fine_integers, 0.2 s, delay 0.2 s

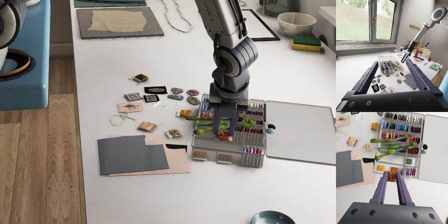R 737 -125 95, 10 38 -92, 96 -28 -1, 24. L 474 298 324, 77 -63 -7, -61 -76 23, 80. Camera 409 -1076 708, 18 85 -50, 98 -18 4
73734,-12464,9492,-22858,-17120,-4607,2354,47398,29763,32417,18877,-4347,16157,8000

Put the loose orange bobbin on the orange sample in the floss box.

76078,-10854,6381,-23424,-16566,-4801,1990,47391,29765,32426,18875,-4350,16157,8000
